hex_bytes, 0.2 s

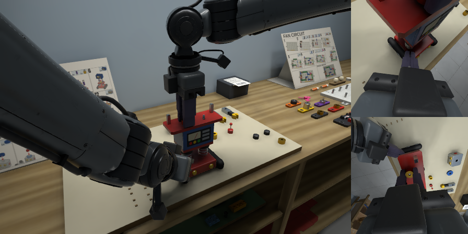R 15 249 454, 0 100 0, -38 0 92, 21. L 0 363 413, 30 66 69, 92 0 -40, 3. Base. Camera 430, -2 47 88, 100 4 0

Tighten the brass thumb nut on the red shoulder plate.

7FE7FA8017F87F14669E4800800800800800800EE9800800800
